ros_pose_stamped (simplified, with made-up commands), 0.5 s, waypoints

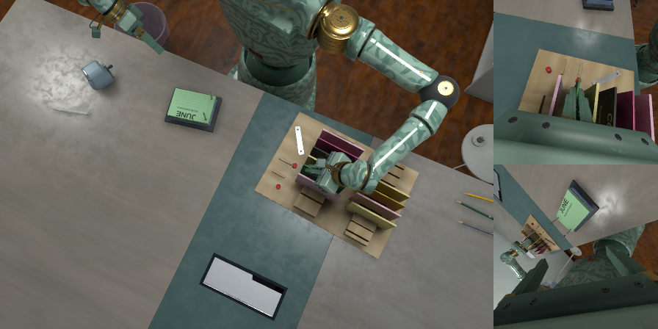R 415 -189 985, -12 62 -77, -28 -77 -57, 110. L 424 391 844, 7 -60 -79, -99 -10 0, 3. Base. Camera 765 429 1991, -20 -17 -96, -59 81 -2
right_pose: {position: {x: 0.4149, y: -0.1888, z: 0.9855}, orientation: {x: -0.934, y: 0.115, z: 0.106, w: 0.321}}
right_gripper: {position: 0.1100}
left_pose: {position: {x: 0.4245, y: 0.3909, z: 0.8438}, orientation: {x: 0.703, y: -0.635, z: 0.240, w: 0.214}}
left_gripper: {position: 0.0025}
base: {forward: 0.0000, left: 0.0000, turn_left: 0.000}

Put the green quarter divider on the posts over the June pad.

left_pose: {position: {x: 0.4259, y: 0.3884, z: 0.9241}, orientation: {x: 0.703, y: -0.634, z: 0.240, w: 0.216}}
left_gripper: {position: 0.0004}
